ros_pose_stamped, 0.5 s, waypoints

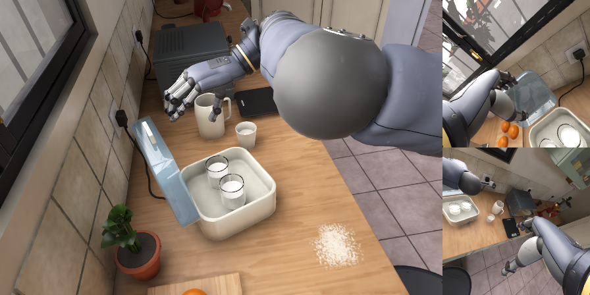R 373 -25 1390, 0 0 -100, 100 0 0, 96, tips 15 -12 123, 21 106 124, 4 106 125, -13 107 122, -28 104 102. L 621 313 1197, 25 34 -91, -56 -71 -42, 71, tips 15 -4 125, 21 -89 126, 4 -89 125, -12 -90 122, -28 -91 109. Camera 230 655 1548, 52 -54 -66, -78 -61 -11
right_pose: {position: {x: 0.3725, y: -0.0254, z: 1.3903}, orientation: {x: -0.707, y: -0.707, z: 0.000, w: 0.000}}
right_gripper: {position: 0.0960}
right_thumb: {thumb_x: 0.0149, thumb_y: -0.0120, thumb_z: 0.1231}
right_index: {index_x: 0.0211, index_y: 0.1056, index_z: 0.1242}
right_middle: {middle_x: 0.0039, middle_y: 0.1063, middle_z: 0.1253}
right_ring: {ring_x: -0.0126, ring_y: 0.1067, ring_z: 0.1216}
right_little: {little_x: -0.0282, little_y: 0.1043, little_z: 0.1022}
left_pose: {position: {x: 0.6213, y: 0.3129, z: 1.1966}, orientation: {x: -0.923, y: 0.317, z: -0.066, w: 0.207}}
left_gripper: {position: 0.0705}
left_thumb: {thumb_x: 0.0153, thumb_y: -0.0039, thumb_z: 0.1245}
left_index: {index_x: 0.0210, index_y: -0.0894, index_z: 0.1257}
left_middle: {middle_x: 0.0043, middle_y: -0.0894, middle_z: 0.1251}
left_ring: {ring_x: -0.0125, ring_y: -0.0896, ring_z: 0.1216}
left_little: {little_x: -0.0279, little_y: -0.0912, little_z: 0.1086}

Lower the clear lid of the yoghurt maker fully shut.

right_pose: {position: {x: 0.3725, y: -0.0250, z: 1.3902}, orientation: {x: -0.707, y: -0.707, z: 0.000, w: 0.000}}
left_pose: {position: {x: 0.6337, y: 0.3457, z: 1.2366}, orientation: {x: -0.925, y: 0.293, z: -0.073, w: 0.230}}
left_gripper: {position: 0.0707}
left_thumb: {thumb_x: 0.0152, thumb_y: -0.0035, thumb_z: 0.1245}
left_index: {index_x: 0.0214, index_y: -0.0901, index_z: 0.1257}
left_middle: {middle_x: 0.0042, middle_y: -0.0904, middle_z: 0.1255}
left_ring: {ring_x: -0.0125, ring_y: -0.0898, ring_z: 0.1216}
left_little: {little_x: -0.0278, little_y: -0.0913, little_z: 0.1087}
